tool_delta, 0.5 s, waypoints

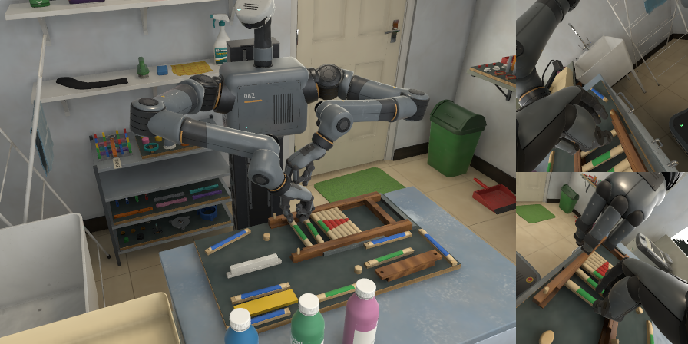R 90 767 1018, 0 100 -1, 92 1 39, 13, tips 17 32 123, 25 62 125, 6 62 124, -13 42 60. L 106 717 1118, -1 100 0, 93 1 36, 22, tips 17 -27 124, 25 -66 125, 6 -66 125, -13 -40 67. Base. Camera 1748, -1 52 86, 100 2 0

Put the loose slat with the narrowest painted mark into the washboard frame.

R488310498500501504502t501499500i500501500m500501500r500499506 L500500500500500500501t500500500i500501500m500501500r500500500 B500500500
